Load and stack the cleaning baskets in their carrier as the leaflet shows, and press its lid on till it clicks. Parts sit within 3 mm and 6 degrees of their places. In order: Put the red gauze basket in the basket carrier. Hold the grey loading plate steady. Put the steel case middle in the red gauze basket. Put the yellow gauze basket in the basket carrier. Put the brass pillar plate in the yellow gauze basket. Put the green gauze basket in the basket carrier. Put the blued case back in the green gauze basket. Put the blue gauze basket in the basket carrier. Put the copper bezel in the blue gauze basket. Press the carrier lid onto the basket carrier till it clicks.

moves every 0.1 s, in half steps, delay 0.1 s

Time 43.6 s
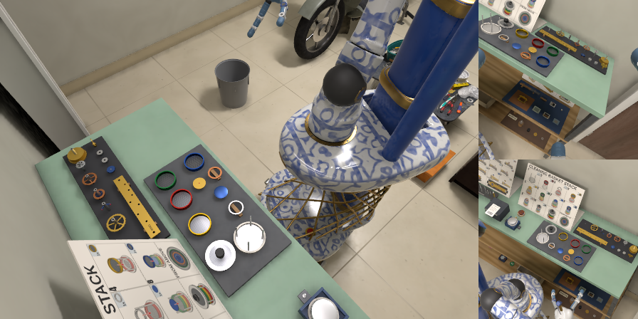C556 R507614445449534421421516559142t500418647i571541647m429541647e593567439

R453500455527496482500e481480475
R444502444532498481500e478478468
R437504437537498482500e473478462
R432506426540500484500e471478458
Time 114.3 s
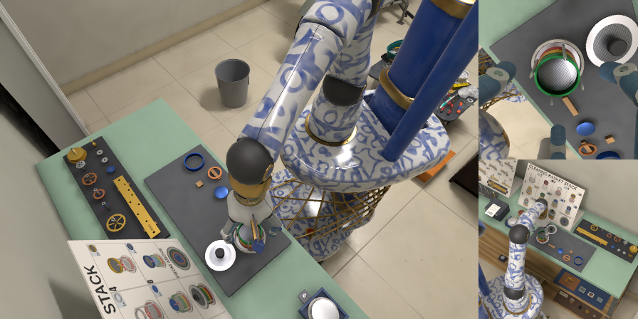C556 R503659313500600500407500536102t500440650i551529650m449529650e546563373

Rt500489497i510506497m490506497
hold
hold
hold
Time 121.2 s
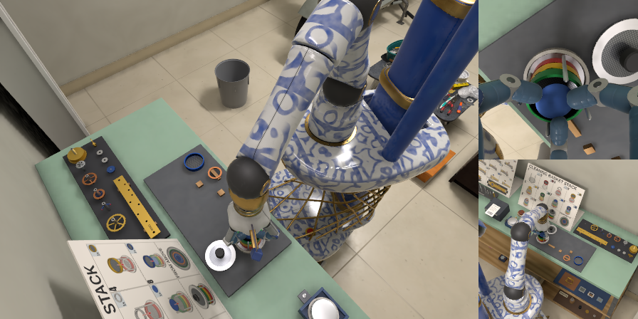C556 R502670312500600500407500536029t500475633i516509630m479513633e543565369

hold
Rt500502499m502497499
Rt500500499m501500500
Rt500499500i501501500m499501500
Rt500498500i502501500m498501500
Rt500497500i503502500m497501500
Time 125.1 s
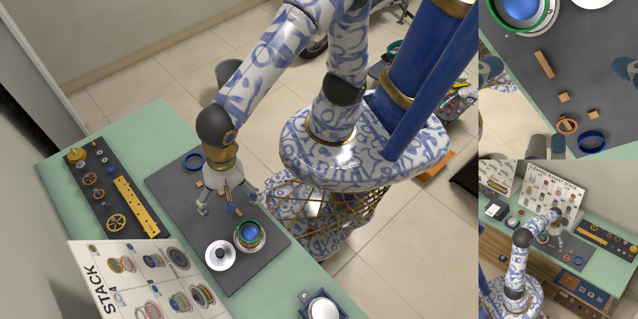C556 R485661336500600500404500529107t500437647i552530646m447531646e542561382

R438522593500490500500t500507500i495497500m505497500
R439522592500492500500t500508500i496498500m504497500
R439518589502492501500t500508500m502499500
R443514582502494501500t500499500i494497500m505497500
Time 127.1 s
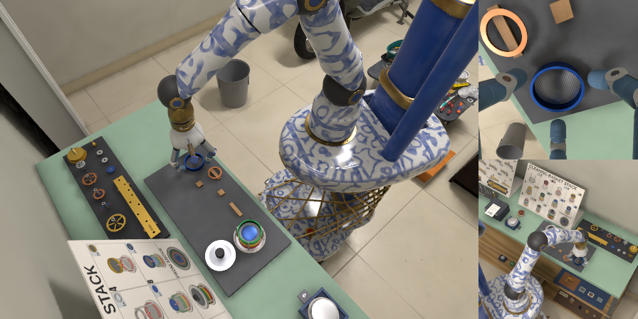C556 R463675369500600500402500519067t500458646i536521646m464520646e528566386

R500508500
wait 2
Rt500503500i498499500m502499500
Rt500508500i493496500m507496500
Rt500501500i499499500m502499500
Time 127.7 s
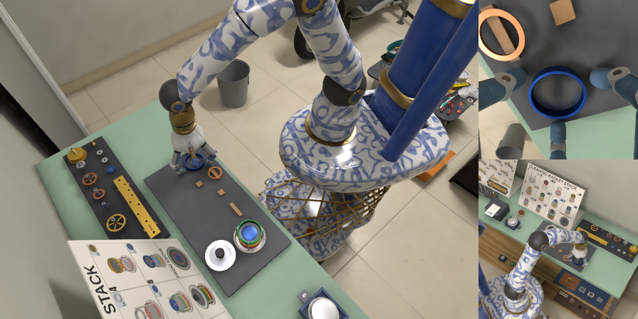C556 R463677369500600500402500519067t500459646i536521646m464521646e527567386

Rt500504499i494496499m506496499
Rt500504500i497498500m503498500
Rm504498500
Rt500499501i500500501m499501501
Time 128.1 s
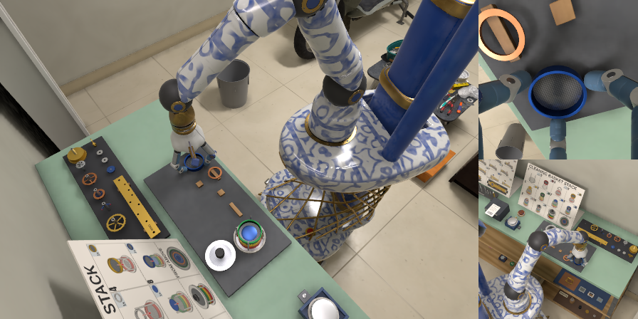C556 R463677369500600500402500519056t500464647i531518646m469518646e527566386

Rt500502499i496498499m504498499
R501496498t500505498i493496498m507496498
R505482493
R511466484t500506499m507496498
R527458460500504500500
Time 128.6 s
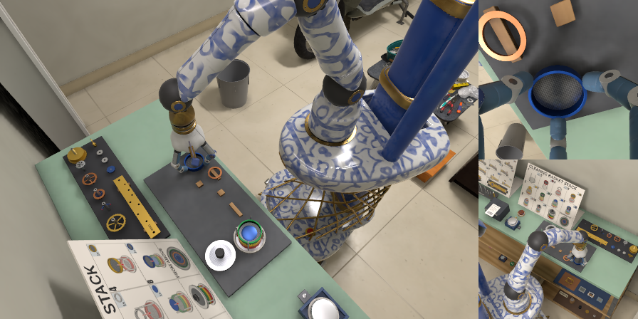C556 R463676368500600500402500519054t500464646i530517646m470517646e528566386

R542458439498506499500t500505499
R554462425498506499500i493496499
R556468422500508500500
R556472419500508500500
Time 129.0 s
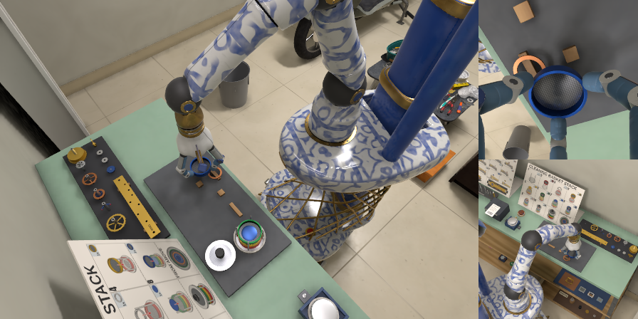C556 R473666355499600500403500523054t500465646i530517646m470517646e538562384

R557474418501508498500
R558476416499508497500
R558480416498508499500
R558484416498508499500
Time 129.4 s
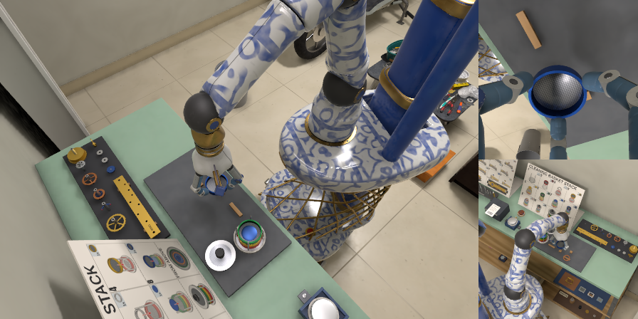C556 R485661337500600500404500529054t500465646i530517647m470517646e543561381

R558486416500508500500
R556492419500508500500
R552496424498506499500
R541502441498504499500
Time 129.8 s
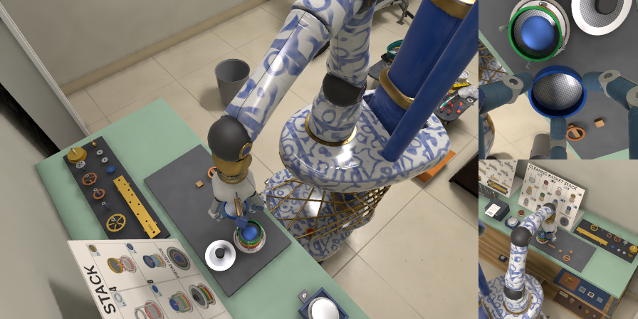C556 R496659322499600501406499534053t500465646i530517647m470517646e545561377

R527506460
R514506480
R505502493
hold
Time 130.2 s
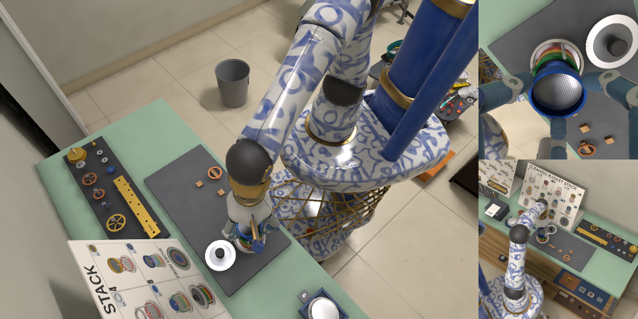C556 R502660313500600500407500535054t500465646i530517647m470517646e546563373

hold
R501506503
R501514503
R502518501i493496498m506495499
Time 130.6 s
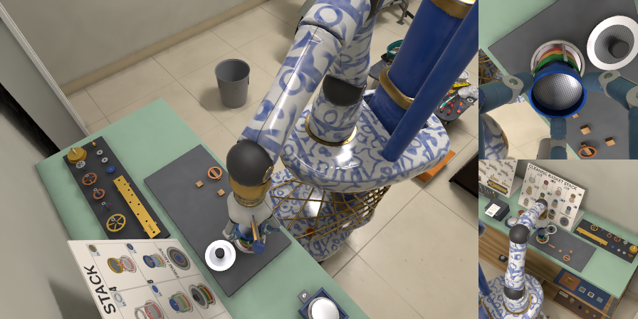C556 R503661313500600500406500535054t500465646i530517647m470517646e545563372

R500518500
R500518500
R500520500
hold
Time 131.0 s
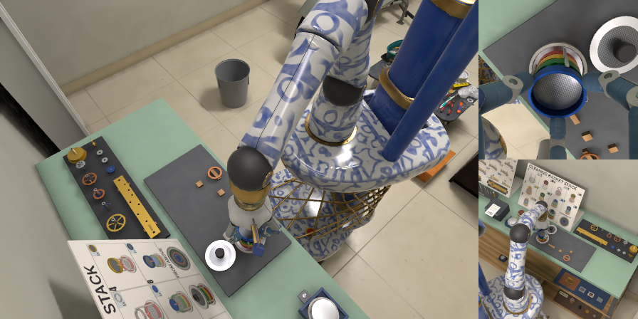C556 R503665313500600500406500535054t500464646i530517646m470517647e545564372

R502504501
hold
R500500500
Rt500505499i494496498
Rt500498502i501500501m500500501
Rt500481505i514508504m486508504
Rt500464503i532518503m469519503
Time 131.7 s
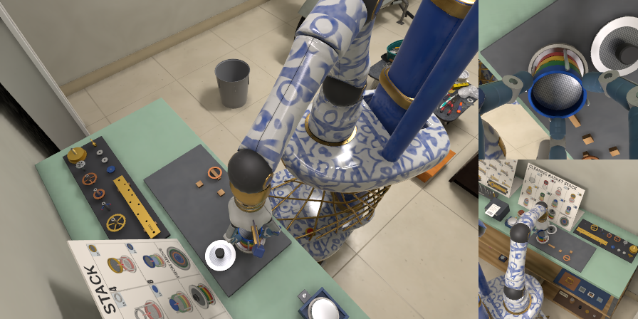C556 R503666313500600500406500535054t500464647i530518647m469517647e544564371

Rt500462498i536521499m465521499
Rt500474496i524514497
Rt500487496i514508496m486508496
hold
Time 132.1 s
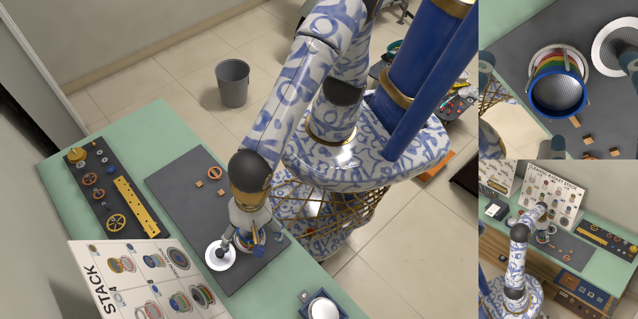C556 R503666313500600500406500535135t500423648i565538649m435537649e544564371

hold
Rt500499500
R499498502t500505501i498499500m502499500
R494494513500498500500t500514500i493496500m507496500
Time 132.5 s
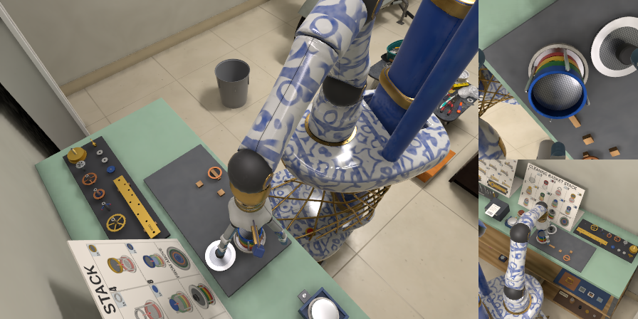C556 R503666313500600500406500535142t500418646i571541647m429541647e544564371

R489490524500494500500t500512500i490494500m510495500
R483492535500488500500t500509499i491494499m509495499
R480500540500482500500t500506499i491495499m509495499
R479506541500478500500t500505500i490494500m509495500
